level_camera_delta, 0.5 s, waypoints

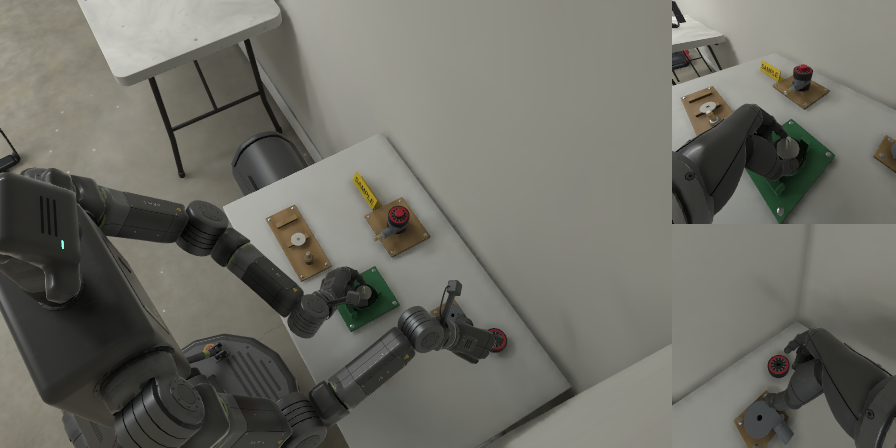R 301 1207 379, 31 82 49, 84 0 -53, 51, tips 15 2 124, 15 91 126, 6 44 75, -10 40 66, -22 39 60. L 40 1258 489, 59 81 4, 7 0 -100, 23, tips 15 -19 125, 15 -69 126, 7 -44 66, -10 -42 59, -22 -41 53. Base. Camera 1303, -2 88 47, 100 2 0

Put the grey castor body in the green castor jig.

R463533527500500500501t500500500i501500499m500500500r500500500l501500500 L491484502500500501515t500511500i500486499m500501505r500500502l500500503 B499500500
